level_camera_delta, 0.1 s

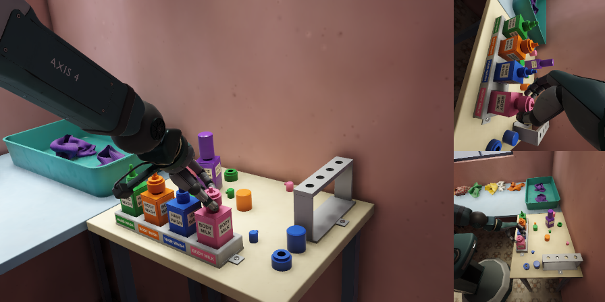R -58 349 690, 54 84 9, -16 0 99, 39, tips 15 20 124, 24 74 125, 6 74 125. Base. Camera 1269, -3 35 93, 100 7 0

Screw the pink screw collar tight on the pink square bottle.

R499500501500500500499t500499499i500500500m500500500 B500500500
